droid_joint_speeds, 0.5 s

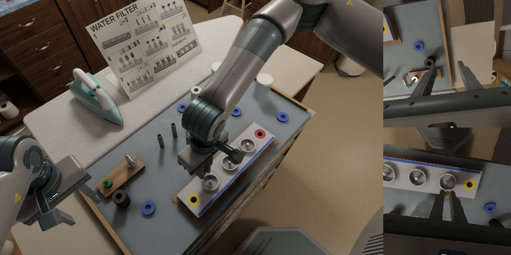R joints 102 4 -107 104 -82 72 -82, 488 86 97, 0 0 -100, 1 100 0, 15. L joints 111 55 -111 100 -80 85 -138, 601 377 177, 0 0 -100, 0 100 0, 58. Torso joints 745. Base. Camera 303 286 738, 41 -37 -83, -70 -71 -3

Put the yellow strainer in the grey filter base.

[-0.09, -0.21, -0.02, -0.12, -0.06, -0.02, 0.11, 0.93, 0.00, 0.00, 0.00, 0.00, 0.00, 0.00, 0.01, 0.54, 0.000, 0.000, 0.000, 0.000]
